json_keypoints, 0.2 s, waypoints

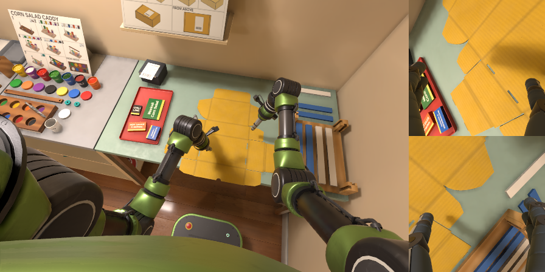R 652 -157 107, 37 -12 -92, 73 -58 37, 126, tips 0 -76 145, 12 76 146, -12 76 146. L 505 115 104, 62 9 -78, -58 -61 -54, 126, tips 0 82 142, 12 -80 143, -12 -80 143. Base. Camera 96 13 891, 45 10 -89, 21 -98 0
{"right": {"points": [607.3, -142.7, 217.3, 599.2, -115.0, 79.8, 705.2, -199.5, 134.2], "thumb": [0.0, -75.7, 145.3], "index": [11.5, 75.6, 145.9], "middle": [-11.5, 75.6, 145.9]}, "left": {"points": [430.4, 103.7, 197.2, 462.5, 70.6, 64.5, 547.8, 159.1, 143.5], "thumb": [0.0, 81.7, 141.6], "index": [11.5, -79.9, 143.0], "middle": [-11.5, -79.9, 143.0]}, "base": [0.0, 0.0, 0.000]}

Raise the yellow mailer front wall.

{"right": {"points": [610.5, -124.3, 217.5, 602.2, -89.0, 82.9, 693.1, -188.9, 125.7], "thumb": [0.0, -68.1, 145.8], "index": [11.5, 67.7, 146.5], "middle": [-11.5, 67.7, 146.5]}, "left": {"points": [381.4, 68.6, 195.6, 423.7, 30.5, 67.1, 489.9, 138.5, 140.0], "thumb": [0.0, 77.5, 144.2], "index": [11.5, -76.4, 145.0], "middle": [-11.5, -76.4, 145.0]}, "base": [0.2, 0.4, 0.000]}
